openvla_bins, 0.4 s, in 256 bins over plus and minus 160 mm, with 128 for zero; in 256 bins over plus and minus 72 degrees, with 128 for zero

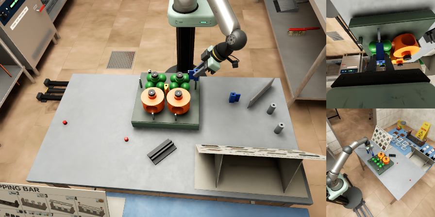R 148 -162 994, -56 42 71, -10 82 -56, 21. Base. Camera 912, -7 -57 -82

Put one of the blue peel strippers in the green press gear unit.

129 134 137 128 128 128 27 128 128 128
